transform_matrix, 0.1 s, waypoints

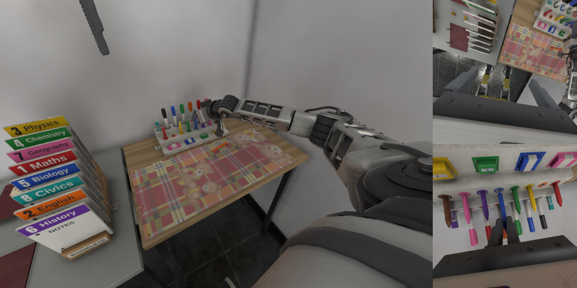R 651 -333 113, 86 14 -50, -16 99 0, 10. L 433 -11 420, 0 0 -100, 0 -100 0, 110. Base. Head -36 40. Camera 109 -49 459, 62 -45 -64, -58 -81 0
right matrix: -0.492 -0.160 0.856 0.651 -0.081 0.987 0.138 -0.333 -0.867 -0.001 -0.498 0.113; gripper: 0.010
left matrix: 1.000 0.000 0.001 0.433 0.000 -1.000 0.000 -0.011 0.001 0.000 -1.000 0.420; gripper: 0.110
base: 0.000 0.000 0.000
head: -0.621 0.698

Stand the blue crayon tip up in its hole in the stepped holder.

right matrix: -0.493 -0.162 0.855 0.651 -0.092 0.987 0.134 -0.333 -0.865 -0.013 -0.502 0.109; gripper: 0.007
left matrix: 1.000 0.000 0.001 0.433 0.000 -1.000 0.000 -0.011 0.001 0.000 -1.000 0.419
base: -0.001 0.000 0.000
head: -0.622 0.696
